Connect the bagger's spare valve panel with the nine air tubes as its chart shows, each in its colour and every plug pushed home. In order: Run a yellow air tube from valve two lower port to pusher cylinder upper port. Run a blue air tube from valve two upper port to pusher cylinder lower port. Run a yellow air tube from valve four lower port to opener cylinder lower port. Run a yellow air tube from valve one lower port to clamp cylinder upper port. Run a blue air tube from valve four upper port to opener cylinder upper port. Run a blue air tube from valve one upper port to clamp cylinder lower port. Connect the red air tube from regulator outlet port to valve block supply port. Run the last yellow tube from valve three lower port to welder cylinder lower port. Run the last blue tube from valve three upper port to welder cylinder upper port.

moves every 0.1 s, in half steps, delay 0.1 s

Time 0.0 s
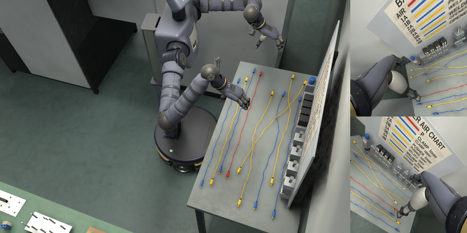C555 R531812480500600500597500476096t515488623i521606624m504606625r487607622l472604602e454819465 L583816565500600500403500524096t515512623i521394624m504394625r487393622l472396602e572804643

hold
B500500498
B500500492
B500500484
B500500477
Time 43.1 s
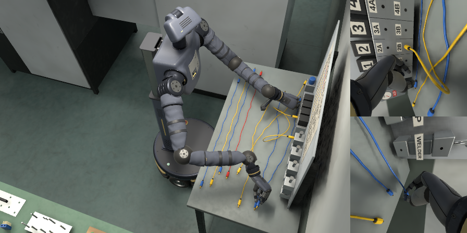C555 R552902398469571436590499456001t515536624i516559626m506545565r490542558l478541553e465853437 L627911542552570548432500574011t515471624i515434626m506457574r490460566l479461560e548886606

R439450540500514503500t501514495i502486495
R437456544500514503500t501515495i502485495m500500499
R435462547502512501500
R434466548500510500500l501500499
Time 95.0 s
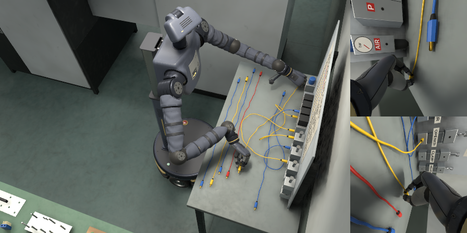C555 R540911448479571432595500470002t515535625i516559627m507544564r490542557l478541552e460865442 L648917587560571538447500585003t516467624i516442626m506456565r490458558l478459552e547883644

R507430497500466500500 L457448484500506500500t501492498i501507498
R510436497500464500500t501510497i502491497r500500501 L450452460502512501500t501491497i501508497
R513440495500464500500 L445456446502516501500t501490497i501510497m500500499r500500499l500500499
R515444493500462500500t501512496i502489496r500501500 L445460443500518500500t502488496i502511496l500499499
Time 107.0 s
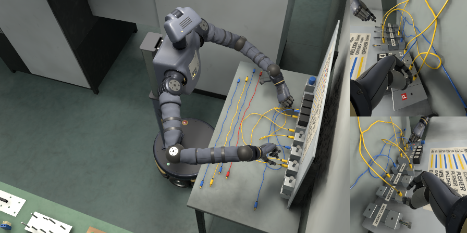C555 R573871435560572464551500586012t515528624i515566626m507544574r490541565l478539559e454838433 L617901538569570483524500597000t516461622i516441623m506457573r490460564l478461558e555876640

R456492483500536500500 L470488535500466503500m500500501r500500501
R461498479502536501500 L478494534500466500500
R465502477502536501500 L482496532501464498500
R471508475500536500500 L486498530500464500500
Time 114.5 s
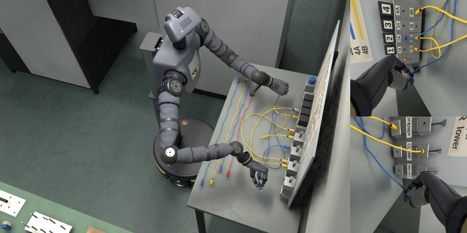C555 R558888415508570429599500512002t515534624i516558625m507545564r490543556l478541551e452842433 L611891552557570543439500579002t515465624i516441626m507456565r490457557l478459552e545889619

R504452557500462500500i502487495 L466474454500536500500
R503454558501462498500m500500499 L465478453500536500500
R505458558501462498500 L466482451499536502500
R508462557500464500500 L469482451499536502500r499500501
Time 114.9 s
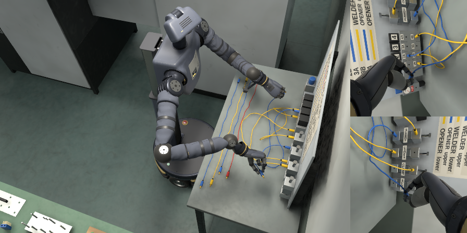C555 R560878428529570434592500540002t515534624i516557625m507545563r490543556l478542551e447836433 L604886541567570526463500593002t515465624i516441626m507456565r490457557l478459552e547887619

R512466555500464500500 L471484447500536500500t501491497i501509497r499500500
R517472556502462501500t501511496i502489496 L474488447500536500500t501492498
R522478555502462501500t501513496i502488496 L479490443500536500500t502491497i502510497m500500499r500500499l500500499
R528482554500462500500i502487496 L484492440498536499500t502489497i502511497l500499499
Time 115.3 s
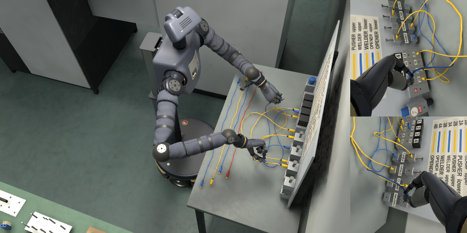C555 R564872441546570445577500564002t515534624i516558625m507545563r490543556l478542551e448834432 L598883528572569508490499600002t515465624i516441626m507456565r490458557l478459552e550885617

R533492553500462500500 L488498437497536500500t502487496i502512496r500499499
R540498551500464500500t502513496i502486495 L492502435499536502500t501486495i502514495m500499499r500499499
R545506547500464500500 L500510434500536500500t501485495i502515494l501500499
R550516540500464500500 L509518435500534500500
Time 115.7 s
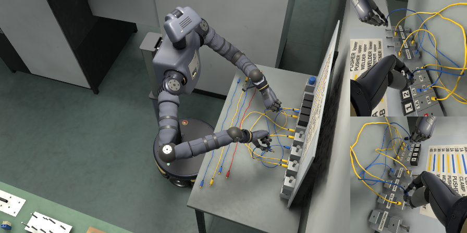C555 R573871453559570460556500583002t515534624i516557626m507545562r490543556l478542551e456838432 L596884513571569488518500598002t516465624i516442626m507455563r490457556l478458551e554881612

R555528527501470498500e555520505 L522530445499528502500
R556538511501476498500 L533538457497522500500
R548542498500484500500t502511497i502489496 L537540472498514499500
R537538492500490500500t502510497i502490496 L536536484500508500500
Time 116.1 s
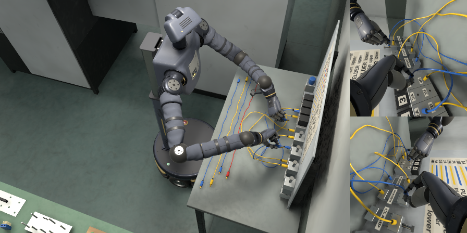C555 R585879456565570472540500592002t515534624i516557626m507545562r490543556l478542551e468843434 L603891502568569476534500594002t516465624i516442626m507455563r490457556l478458551e557877608

R527528490498494499500t501505498i501495498 L527530490500504500500
R519522491m500500501r500500501 L519520494t501490497i502510497r500500499
R509512494m500500502l501499501 L510510497500502500500t501493498i501506498
Rt501506499 Lm500501501r500500501l500500501
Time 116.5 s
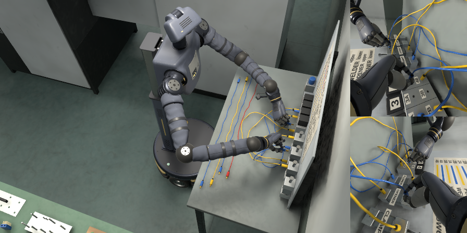C555 R589884455566570473537500593003t515533624i516558625m507545563r490543557l478542551e473847436 L607896501567570474536500593002t516465624i516442626m507455563r490457556l478458551e557876607

hold
R499498502 L499500502498500499500r500501502
hold
hold
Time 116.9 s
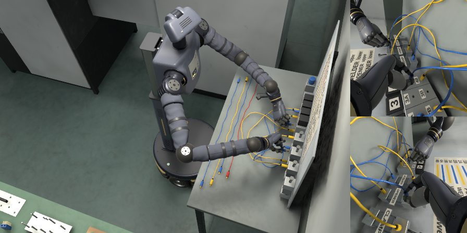C555 R589884455567570473537500593003t515534624i516558625m507545564r490543557l478541552e472846436 L607896501567569474536500593002t516465624i516441626m507456564r490458558l478458552e557876607

R503498500500500503500t502508498i501492498m500499501r500499501l500500501 L504498498500498503500t500491497i501509497m500500501l501501501
R506498499t502512496i502488496r500499500 L508498496502498504500t501487496i502513496
R506498499500500503500m500500499r500500499l500501500 L511496495502498504500t501486496i502514496m500500499r500499499l500500499
R506500499502500504500t502513496i502487496l500501499 L510498497502498504500r500499498
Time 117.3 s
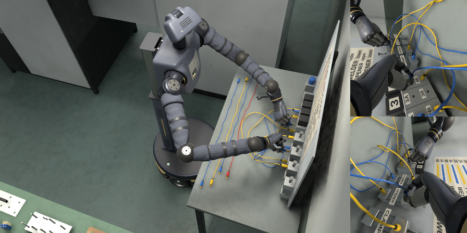C555 R590883454565571474537500593001t516534624i516558626m507544565r490542557l478541552e474846436 L609896500566571475535500594001t515465624i516441626m507456565r490458558l478459552e558875605

R506498499t501512496m500501498 L510498497500498503500
R507498497500502503500 L510500497
R508498496 L511500495
R510500497 L511500495
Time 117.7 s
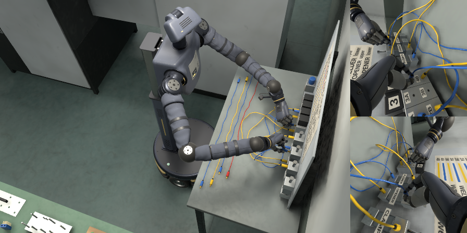C555 R592883454563573474538500593002t515534624i516558626m507545563r490543557l478542551e476846437 L611896499565572476534500594001t515465624i516442626m507456563r490457556l478459551e558874603

R510500497 L514500498
R511500495 L517500497t501484494i503516494m500499499
R512500494 L518502498t501481492i503519492
R515502493t502515495i502484494r500501499 L521502498t502478491i504522491
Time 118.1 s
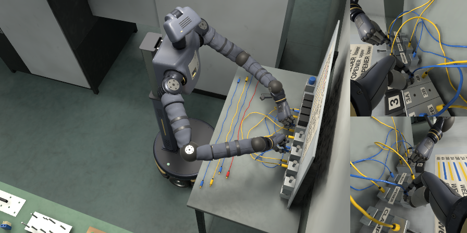C555 R593883453563573474538500593002t516535624i516558626m507545563r490543557l478542551e478847438 L612896498565572476535500594001t516465624i516442626m507455563r490457556l478459551e559872602

R519502491t502518494i503481492 L524502497t502476490i505524490
R519504491t503520493i504479491 L528504498t502473488i505526488
R520504490500500500500t502523491i504477489 L527506500t501472487i505527487
R524504487t502526489i505475488
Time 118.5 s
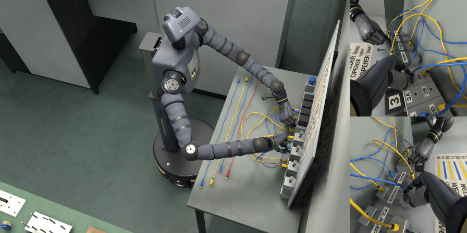C555 R595883453563573474537500593001t518535624i516557625m507545563r490543556l478542551e480847439 L614895498565572475535500594000t518464624i516442626m507455562r490457556l478459551e560871601

Rt501527488i505474487 Lt500473488
Rt500527488
R513506492
hold
Rt499520492i503480491 L517506500t500480492i503522491
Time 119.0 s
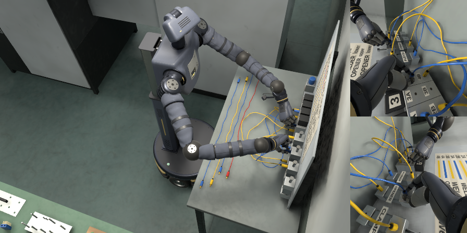C555 R596883452563573474537500593001t518535624i517556625m507545563r490543556l478542551e481847439 L614895498565572475535501594000t518464624i517442626m507455562r490457556l478459551e560871601

R508502496t500507498i501493498 L510504503t500493498i501508498
R501500498t500499500i499501500 L503502502t500501500i501499500
R498502499t500498500i498502500 L502502501t500502500i501498500
R499502502t500497500i499503500 L499502502t500503500i500497500
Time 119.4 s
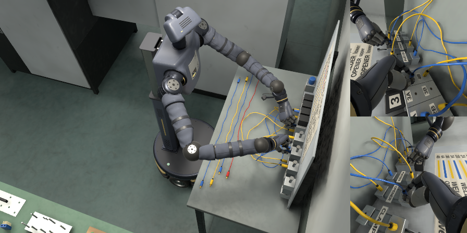C555 R596883452564573474537500593003t518533624i517558626m507545563r490543556l478542551e480847438 L614895498565572476534500594003t518465624i517439626m507455562r490457556l478459551e559872602

R499500502t500496500i499504500 L499500502t500504500i500497500
R495496504t498494500i498506500m500498503r500498503l501498503 L495496504t499506500i499495499m500501505r500501502l500500503
R481480509500502500500t498496500m500499504r500499503l500499503 L481478509500498500500t498504500i499496499m500502507r500502506l500501503
R466462513500506500500t498499500m500499507r500498506l500499504 L465462514500496500500i499498499m499501508r500501504l501502506
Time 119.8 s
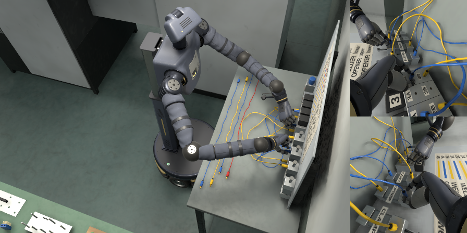C555 R594881453563573474538500592011t517528624i515564626m507544565r490542558l478541553e479846438 L613894499565572476534500594011t517471624i516435626m507456567r490458559l478459553e559872603

R444448517500510500500r500499503l500499502 L447448526500490500500t498501500i499500500m500502504l501501503
R426446518500514500500l500500502 L434446541500484500500m500501504r500502503l500500503
R411458511500522500500m500500502r500500502l500500502 L433458560500476500500m500500502r500502504l500500502
R404474500500530500500m500500502 L434474576503470500500m500500502
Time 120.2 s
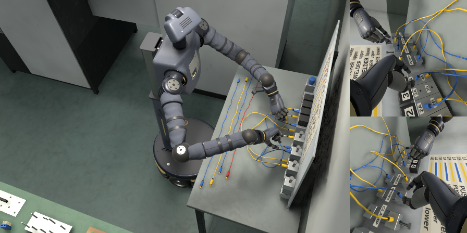C555 R579870455560572466549501587011t516528624i515565626m507543570r490541562l478540556e463839433 L599883508568572484523501597011t515472624i515434626m507458572r490460563l478460557e557877610

R399488494500536500500 L437488585503466500500m500499502r500500502
R397494490500538500500m499500502r500500502l501500501 L441496590500464500500l501500501
R398500488500536500500m499500502 L441500590500464500500r500499501
R399502487500536500500m500500502r500500502l501500501 L442502589503462500500
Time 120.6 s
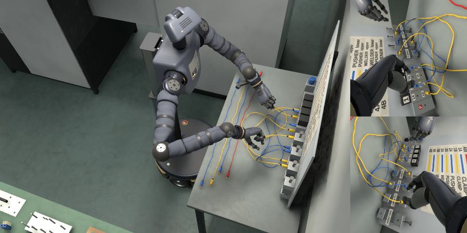C555 R556869452549572450571501571011t516528624i515565626m506543573r490541564l478540558e441830433 L586881528570571502497501600011t515472624i515434626m507457574r490460565l479460559e551885619

R403508485502538501500t499500501 L443504590503462500500l500501501
R408516484502538501500r500499501l500499501 L446506589502462501500
R412522482500538500500t499500500 L450510587502460501500
R417528478499538502500e449468523 L452514584503460500500
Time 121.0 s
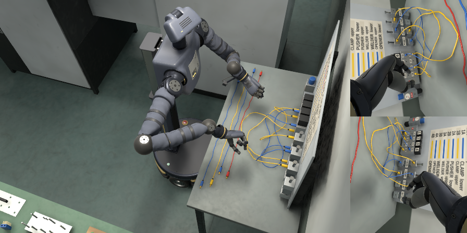C555 R534872448533572439588500548011t515528625i515565626m507543574r490540566l479539559e425818438 L573882548566572521468501595011t515472624i515434626m507457574r490460566l479461560e543891626

R428538466499538502500l500500501 L455518583503460500500
R438548453500538500500 L458522580503460500500e454526519
R436556452500538500500 L462524574503460500500e436534514
R433556457499538502500 L464528568502460501500e420538509
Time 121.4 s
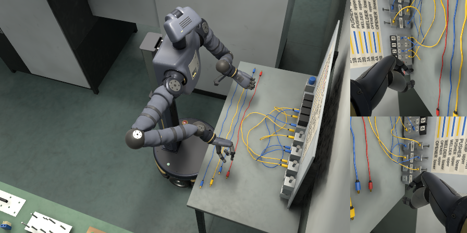C555 R518882439514571432598500521011t515528624i515565626m507543574r490540566l478539560e418815441 L564886566558571540442501582011t515472624i515434626m507457574r490460566l479461560e532897630

R427554465499538502500 L467534563502462501500e410536509
R421554473498538499500 L469538561504462501500e400532512
R423554484498536499500 L471544568503462500500e388526523
R429554493499536502500 L475548573503462500500e393514539
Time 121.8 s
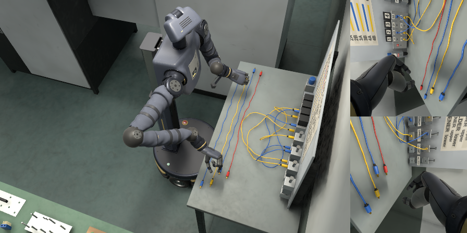C555 R501894432495571430600500492011t515528624i515565626m507543574r490540566l478539560e417814442 L556894581543572555421500561011t515472624i515434626m507457574r490460566l479461560e510904634

R440550504499532502500 L481548572503468500500e437496554
R455544507499528502500 L488544568503474500500e469486561
R472544502499524502500 L499546553503478500500e464490543
R483542493500518500500 L506546533502482501500e452496520
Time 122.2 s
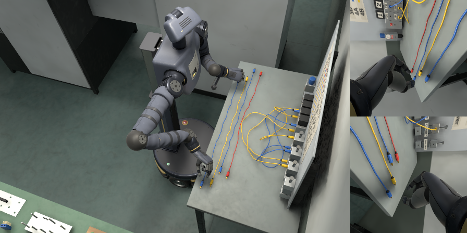C555 R490904433480570432596500471011t515528624i515565626m507543574r490540566l478539560e422819439 L553904596530571564410500543011t515472624i515434626m507457574r490460566l479461560e498902646

R491538489500512500500 L506538519500488500500e450500504
R495530489500510500500 L503528510501492498500e455500497
R499514494 L501516506e473500496
hold
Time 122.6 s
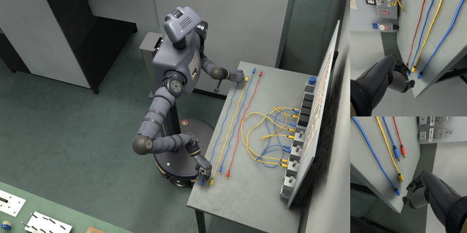C555 R488910431475571434593499464011t515528624i515565626m507543574r490540566l478539560e426823437 L553911599526570566407500537011t515472624i515434626m507457574r490460566l479461560e489902646

R500500500
hold
R500500500
hold
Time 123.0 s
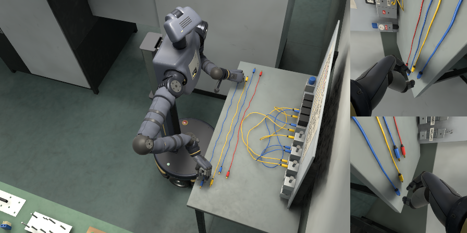C555 R488911431475571434593500464011t515528624i515565626m507543574r490540566l478539560e426823437 L554911599526570566407500537011t515472624i515434626m507457574r490460566l479461560e489902646

hold
L500500500
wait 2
R500516500 L500516497e480498498
R500532500 L500532497500502500500e462496498
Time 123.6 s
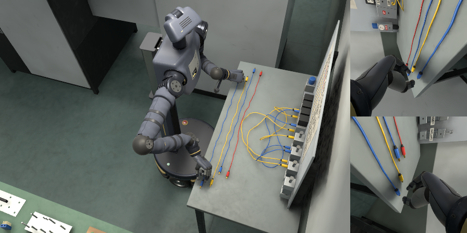C555 R488912431475571434593500464011t515528624i515565626m507543574r490540566l478539560e427824437 L554912599526570566407500537011t515472624i515434626m507457574r490460566l479461560e488902645

R498534499 L498534499500504500500e469496505
R497528500 L498528499
R500520503 L500520500
R502514501 L502514501
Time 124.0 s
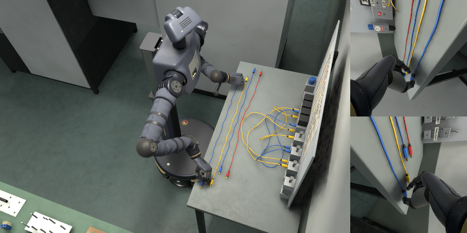C555 R488918431475571434593500464011t515528624i515565626m507543574r490540566l478539560e430828436 L553918598527570566408500539011t515472624i515434626m507457574r490460566l479461560e483901646

R500508500 L500508500
L500502500500502500500
hold
L500502500
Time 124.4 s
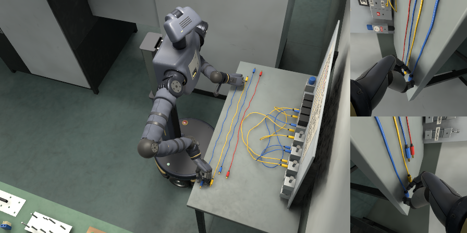C555 R488919431475571434593499464011t514528624i515565626m507543574r490540566l478539560e431829435 L554919599528570566408500539011t515472624i515435626m507457574r490460566l479461560e483901647

Rt501504500i501495500 Lt500497501i500505500
Ri501494500 Lt501496500i501505500
Rt501505500i501493500 Lt501495500i501506500
Rt500504500i501492499 L499502502499500502500t501494500i501508500
Rt500504500i501492499
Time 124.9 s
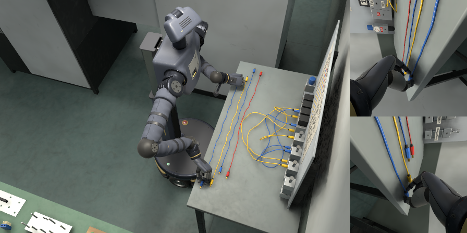C555 R488919431475570434593499464004t515533624i515561626m507543574r490540566l478539560e431829435 L554919598528570565408500539006t515468624i515437626m507457574r490460566l479461560e483901647

Rt500502500 Lt500496500i501509499
Rt500505499i501493498l501500499 Lt500498499
Rt501510497i502488496m500500497r500500497l501500497 Lt501492497i502512496m500500499r500500499l500499499
Rt502515495i503484494 Lt501487496i503517494m500500497r500500497l501500497
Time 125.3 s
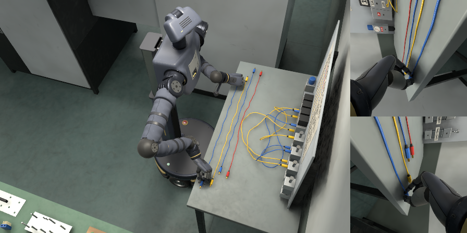C555 R488919431475570434593499464002t515533625i516558626m507543574r490540566l479539559e431829435 L554919598528571565408500540003t515466625i515440627m507457574r490460566l479461560e483901647

Rt502514495i503485494m500500497r500500497 Lt501485495i503518493
Rt502515495i503483494m500500497r500500497l500500498 Lt501484495m500500497r500500497l501499497
Rm500500497l500500498 Lm500500497r500500497l501500497
Rm500500497r500500497l500500498 Lm500500497l500500498
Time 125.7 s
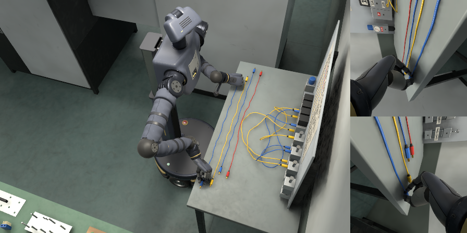C555 R488919431475570434593499464001t515535624i516558626m507544570r490540562l479540556e431828435 L554919598528570565408500539001t515465624i516442626m507456571r490460562l479460556e483901647

Rm500500497r500500497l501501498 Lt502485495m500500497r500500497l500500498
hold
R500498500m500500497r500501498l500501498 L498500499m500500497r500499497l500499498
R500496500 L498498499
Rt501512496i502486495m500500497r499501498l500500498 L500498500m500500497l500499498
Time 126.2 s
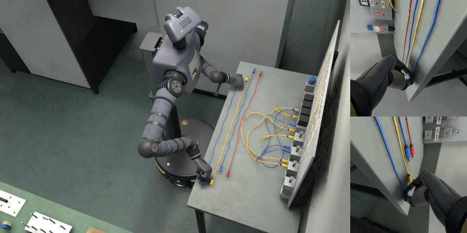C555 R488919431475571434593500464001t515534624i516557626m507544565r491540558l479541553e430828436 L553919598528571565408500539001t515465624i516442626m507456566r491459558l479460553e483901647

Rt501508498i501491497m500501498l500501498 Lt501489497i502512496m500500497r499499498
Rt501507498i501492497r499501499l500501499 Lt501493498i502509497m500499498r499499499l500499499
Rm500501501r500502500 Lt501492498m500499500r499498500
R500496500i501492498l500500501 L500496500r500499501l500500501
